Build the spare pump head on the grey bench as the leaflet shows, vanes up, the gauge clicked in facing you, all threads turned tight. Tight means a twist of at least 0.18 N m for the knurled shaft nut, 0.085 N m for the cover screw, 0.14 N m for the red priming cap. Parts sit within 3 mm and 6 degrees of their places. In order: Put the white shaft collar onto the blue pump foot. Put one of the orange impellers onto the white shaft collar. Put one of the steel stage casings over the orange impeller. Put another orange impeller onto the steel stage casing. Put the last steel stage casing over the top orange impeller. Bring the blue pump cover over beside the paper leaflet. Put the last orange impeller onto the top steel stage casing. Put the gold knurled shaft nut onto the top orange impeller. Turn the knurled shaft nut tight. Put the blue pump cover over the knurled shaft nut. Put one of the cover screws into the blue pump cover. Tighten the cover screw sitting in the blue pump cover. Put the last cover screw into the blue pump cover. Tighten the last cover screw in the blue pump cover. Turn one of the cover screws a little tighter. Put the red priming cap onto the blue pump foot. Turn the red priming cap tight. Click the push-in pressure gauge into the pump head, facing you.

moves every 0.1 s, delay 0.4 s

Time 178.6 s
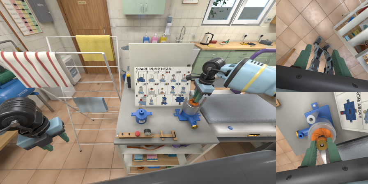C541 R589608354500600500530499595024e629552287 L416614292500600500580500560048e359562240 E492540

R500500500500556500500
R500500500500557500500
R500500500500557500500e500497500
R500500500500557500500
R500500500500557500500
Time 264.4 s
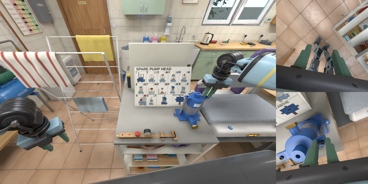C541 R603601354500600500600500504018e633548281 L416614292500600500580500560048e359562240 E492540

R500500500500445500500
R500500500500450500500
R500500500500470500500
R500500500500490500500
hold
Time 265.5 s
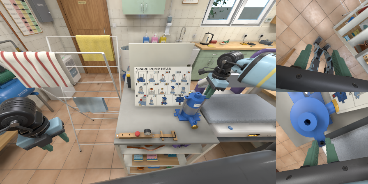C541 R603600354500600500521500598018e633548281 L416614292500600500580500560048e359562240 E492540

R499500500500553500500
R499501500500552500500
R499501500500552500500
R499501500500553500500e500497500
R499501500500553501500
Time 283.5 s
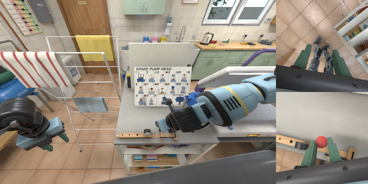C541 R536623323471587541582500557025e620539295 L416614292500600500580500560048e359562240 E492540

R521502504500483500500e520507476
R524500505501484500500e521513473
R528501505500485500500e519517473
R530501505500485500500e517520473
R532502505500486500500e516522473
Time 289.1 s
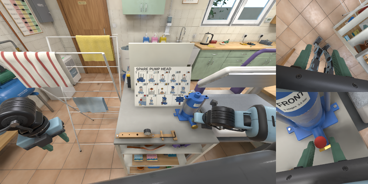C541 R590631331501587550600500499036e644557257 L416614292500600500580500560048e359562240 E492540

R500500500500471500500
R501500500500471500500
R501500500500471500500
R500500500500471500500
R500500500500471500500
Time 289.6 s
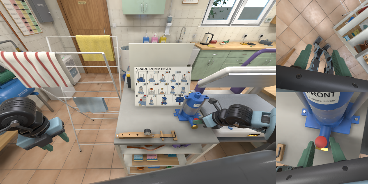C541 R590631331475587543587500549036e646555249 L416614292500600500580500560048e359562240 E492540

R500501501501470500500
R499500501501474500486
R499500500500497500500
R500500499500520500500
R500500498500529500500
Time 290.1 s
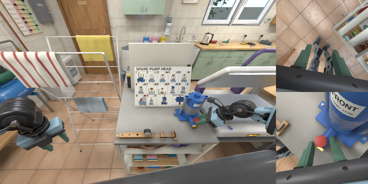C541 R590631332455586523544500590036e645555252 L416614292500600500580500560048e359562240 E492540

R500500499500530500500
R501500501500529500500
R501500501500528500500
R500500501500529500495
R501500501500529500500
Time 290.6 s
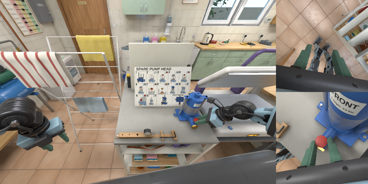C541 R590631332465587536571500571026e646555250 L416614292500600500580500560048e359562241 E492540

R501500501500529500500
R501500501500531500500
R501500501500535500500
R501500501500538500500e492507530
R502500502500541500500
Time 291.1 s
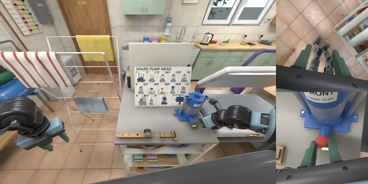C541 R590631331488587549597500524026e645555251 L416614292500600500580500560048e359562240 E492540

R502500502500548500500
R502500502500550500500
R503500502500543500500
R503500501501525500510
R503500501501498500500
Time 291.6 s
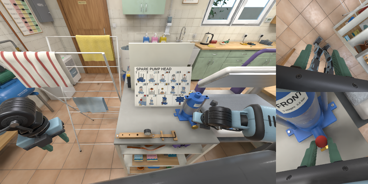C541 R589631331529587541582499443026e640560269 L416614292500600500580500560048e359562240 E492540

R502501500500474500500
R501501499500458500500
R500500499500451500500
R499500499500453500500
R499500499500458501500
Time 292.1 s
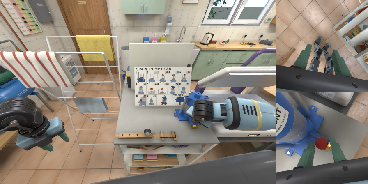C541 R590631332530587540580500440036e636562274 L416614292500600500580500560048e359562240 E492540

R500500500500462501500
R500499501501466501500
R501500501501470500500
R501500500500471500500
R500500500500471500500
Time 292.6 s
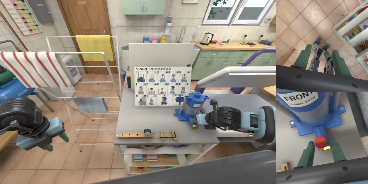C541 R590631331492587549599500516036e645556253 L416614292500600500580500560048e359562240 E492540

R500500500500472500500
R500500500500472500500
R500500500500471500500
R500500500500471500500
R500500500500469500500
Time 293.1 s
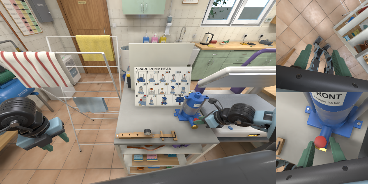C541 R590631331468587538577500564036e646554249 L416614292500600500580500560048e359562240 E492540

R499500501500478500485
R499500500500503500500
R500500499500523500500
R501500500500529500500
R501500500500529500500
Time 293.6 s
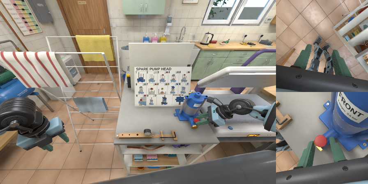C541 R590631331454587520541501591026e645556254 L416614292500600500580500560048e359562240 E492540

R501500500500529500500
R501500501500528500500
R501500501500528500500
R501500501500528500500
R501500501500528500500
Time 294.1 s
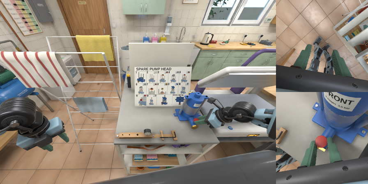C541 R590631331471587541582500557026e646554249 L416614292500600500580500560048e359562240 E492540

R501500501500530500500
R501500501500535500500
R501500501500539500500e491508531
R502500502500543499500
R502500502500551499500
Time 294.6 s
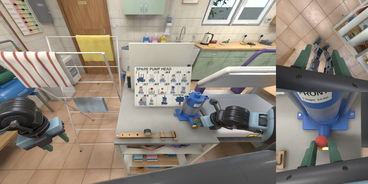C541 R590631331497587550600500506026e645556253 L416614292500600500580500560048e359562240 E492540

R502500502500551500500
R503500502501542500500
R503500501501529499500
R503500501501514499500
hold
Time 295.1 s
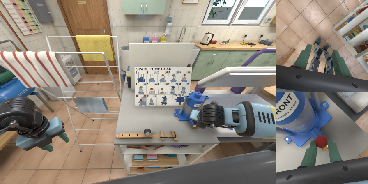C541 R589631331532587537576500435026e637561274 L416614292500600500580500560048e359562240 E492540

hold
R504500501500487499510
R504500501500472499500
R502501499500458500500
R500501498500450500500
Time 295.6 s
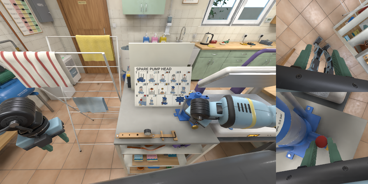C541 R589631331541587528556500417026e633564280 L416614292500600500580500560048e359562240 E492540

R499500498500451500500
R499500499500456500500
R500500500500460501500
R500500501500465501500
R500499500500470501500
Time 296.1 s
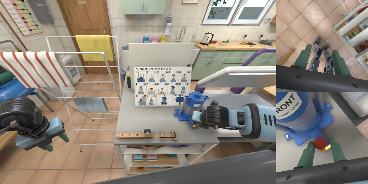C541 R590631331512587549597499477036e643559261 L416614292500600500580500560048e359562240 E492540

R500499500500472500500
R500500500500472500500
R500501500500471500500
R500500501500471500500
R500500501500472500500
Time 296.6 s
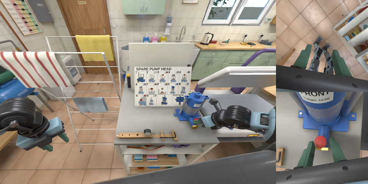C541 R590631331478587545589500545036e646555249 L416614292500600500580500560048e359562240 E492540

R500500500500471500500
R500499500501469500500
R500499500501474501484
R500500500500497500500
R500501500499520500500
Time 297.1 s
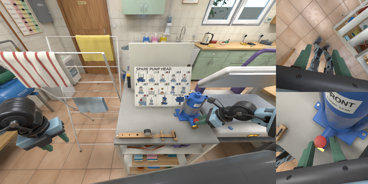C541 R590631331460587529558500581036e645555251 L416614292500600500580500560048e359562240 E492540

R500500501500530500500
R500500501500530500500
R500500501500528500500
R500500501500528500500
R500500502500528500500
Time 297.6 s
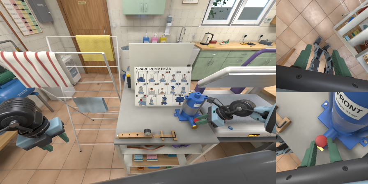C541 R590631331463587533566500575026e646555251 L416614292500600500580500560048e359562241 E492540

R500500502500528500500
R501500502501528500500
R501500502500530500500
R501500502500534500500
R501500502500538500500e492509529
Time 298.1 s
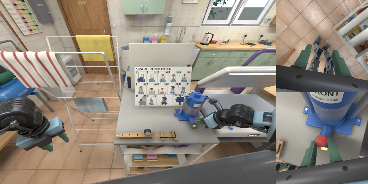C541 R590631331482587546593500536026e646555250 L416614292500600500580500560048e359562240 E492540

R502500503500542500500
R502501503500549500500
R503501503501550499500
R503501503501543499500
R504500502501528499510
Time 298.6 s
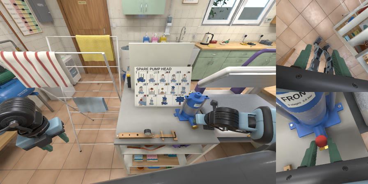C541 R589631331514587547596500471026e642559262 L416614291500600500580500560048e359562240 E492540

R504500502501501499500
R503501501500476499500
R501501498500457500500
R500500498500450500500
R500500499500452500500
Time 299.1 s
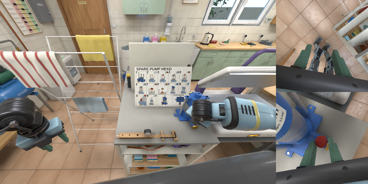C541 R590631331538587532565500424036e635564277 L416614291500600500580500560048e359562240 E492540

R500500500500457500500
R500500500500461501500
R500500500500466501500
R501499500501470500500
R500499500500472500500
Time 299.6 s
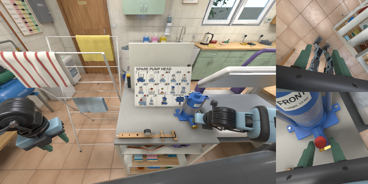C541 R590631331503587550600499496036e644557256 L416614291500600500580500560048e359562240 E492540

R500500500500472500500
R500501501500472500500
R501500501500472500500
R500500500500471500500
R500500500500470500500
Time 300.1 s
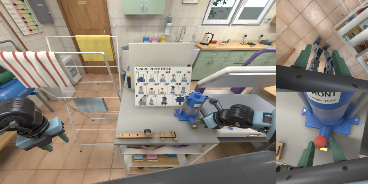C541 R590631331474587543586500552036e646554248 L416614291500600500580500560048e359562240 E492540

R500499500500469500500
R499499500500478501484
R499500500500503500500
R500500500500523499500
R500500499500529500500
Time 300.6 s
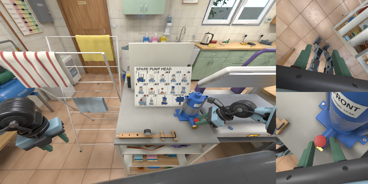C541 R590631331456587523546500589036e645555252 L416614291500600500580500560048e359562240 E492540

R499500499500529500500
R499500499500528500500
R501500501501528500500
R501500501501528500500
R501500502500528500500
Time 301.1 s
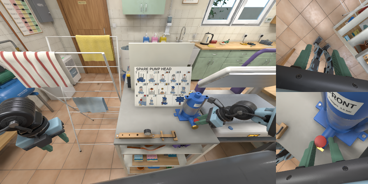C541 R590631331467587537575500566026e646554249 L416614292500600500580500560048e359562240 E492540

R501500502500529500500
R501500501500531500500
R501500502500535500500
R502500502500538500500e492508529
R502500502500543500500
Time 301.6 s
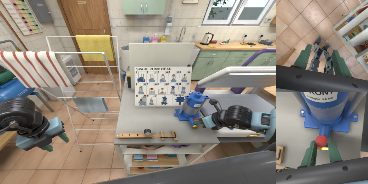C541 R590631331489587549597500524026e645555251 L416614291500600500580500560048e359562240 E492540

R502501502500551500500
R503501502501550500500
R503501502501542500500
R503500502501524500510
R504500501500496500500
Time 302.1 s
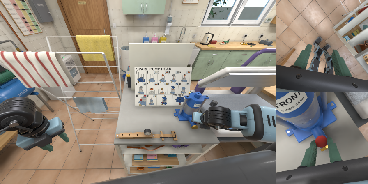C541 R589631331525587543586500450026e639561269 L416614292500600500580500560048e359562240 E492540

R503501501500471500500
R501502498500455500500
R500500498500450500500
R500499499500453500500
R500500500500457500500
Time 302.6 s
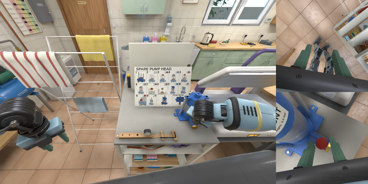C541 R590631332533587538576500435036e637563273 L416614292500600500580500560048e359562240 E492540

R500500500501462501500
R500499500501467501500
R500499501500471501500
R500500501500472500500
R501501500500472500500
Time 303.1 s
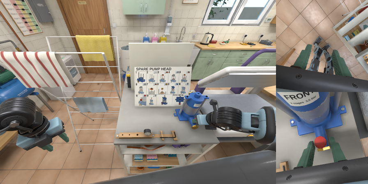C541 R590632331491587549598499519036e645556253 L416614292500600500580500560048e359562240 E492540

R500500500500471500500
R500500501500471500500
R500500500500471500500
R500500500500471500500
R500500500500469500500
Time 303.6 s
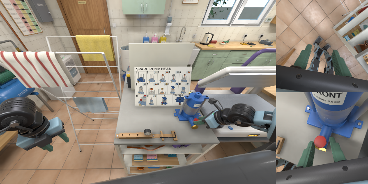C541 R590631331467587538575500566036e646554249 L416614292500600500580500560048e359562240 E492540

R499500500500482500484
R499499500500508500500
R500500500501525500500
R501500501501530500500
R501500501500529500500
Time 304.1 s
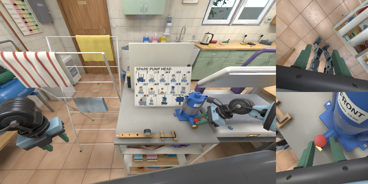C541 R590632331455587521542501591026e645556254 L416614292500600500580500560048e359562240 E492540

R501500501500528500500
R501500501500528500500
R501500502500528500500
R501500502500528500500
R501500502500528500500
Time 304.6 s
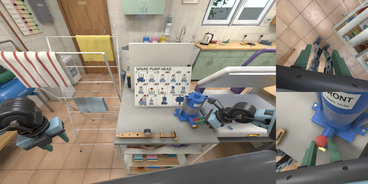C541 R590632331472587542583500556025e646554249 L416614292500600500580500560048e359562240 E492540

R501500502500531500500
R501500502500536500500
R502500502500539500500e490511531
R502500502500544499500
R502500503500551499500
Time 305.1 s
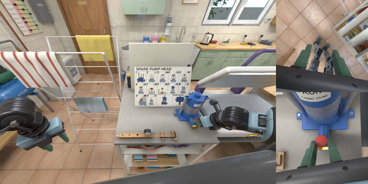C541 R590632331495587550600500510025e645556253 L416614292500600500580500560048e359562240 E492540

R503500503501549499500
R503500502501540499500
R504500502501525499500
R504500502501511499500
hold
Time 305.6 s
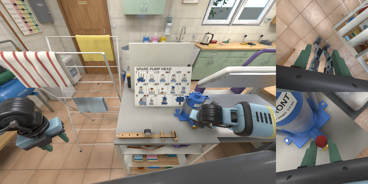C541 R589631331534587536573500432025e637564274 L416614292500600500580500560048e359562240 E492540

hold
R504500501500498499510
R504500501500487499500
R503501500500473500500
R501501499500459500500
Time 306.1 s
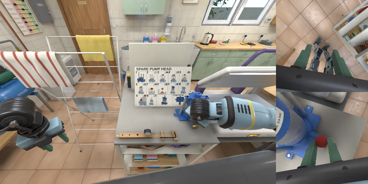C541 R589631331541587528556500417025e633566279 L416614292500600500580500560048e359562240 E492540

R500499499500450500500
R500499499500451500500
R500500499501456500500
R500501499500460500500
R500500500500465501500
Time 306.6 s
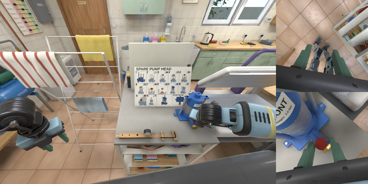C541 R590631331516587547595499469035e641561265 L416614292500600500580500560048e359562240 E492540

R500499501500470501500
R501499500500472500500
R501500500500472500500
R501501500500472500500
R500500501500472500500
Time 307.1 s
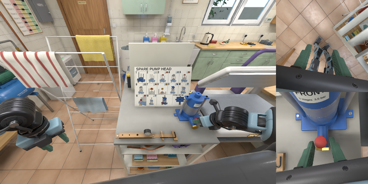C541 R590632331483587547593500536035e645555250 L416614292500600500580500560048e359562240 E492540

R499500501500472500500
R499500500500472500500
R500500500500470500500
R500499500500473500484
R500500500500495501500
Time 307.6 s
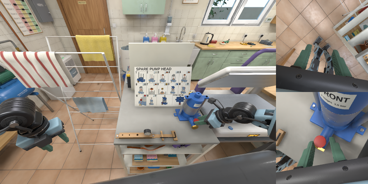C541 R590632331463587534567500574035e646554250 L416614292500600500580500560048e359562240 E492540

R500500500500518500500
R501500501501528499500
R501500501501530500500
R501500501500529500500
R501500501500528500500
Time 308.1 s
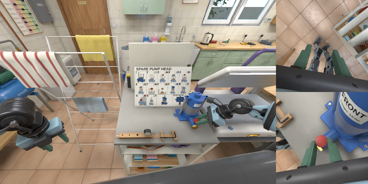C541 R590632331459587528556500583025e645555252 L416614292500600500580500560048e359562241 E492540

R501500502500529500500
R501500502500529500500
R501500502501528500500
R501500502501529500500
R501500502500534500500
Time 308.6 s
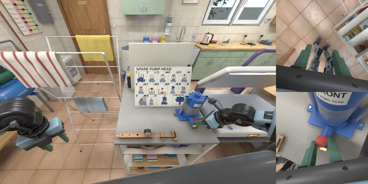C541 R590632331479587545591500542025e646554249 L416614292500600500580500560048e359562240 E492540

R502500502500538500500e492511527
R502500502501541500500
R502501503501548500500
R503501503501551500500
R503500502501545500500
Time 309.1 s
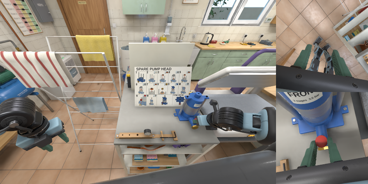C541 R589632331506587549599500488025e644558258 L416614292500600500580500560048e359562240 E492540

R503500502501531499510
R504500502501504499500
R502501500501477500500
R501501498500459500500
R500500498500450500500
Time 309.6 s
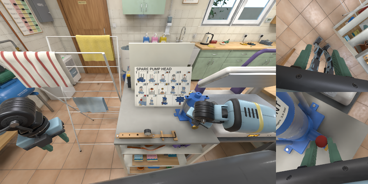C541 R589632331540587530561499421035e634566277 L416614292500600500580500560048e359562240 E492540

R499499499500452501500
R499499500500457501500
R500500500500460501500
R500500500501465501500
R501499501501470500500
